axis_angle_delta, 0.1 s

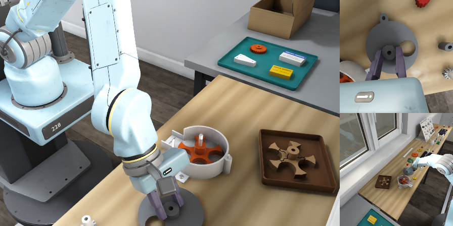R 658 -155 28, 49 -11 -86, -23 -97 0, 29. Camera 857 -409 518, -45 62 -64, 81 59 0

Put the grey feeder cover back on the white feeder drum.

position: -0.1 0.8 3.3; rotation: 0.00 -0.07 1.00 0.5; gripper: 2.0
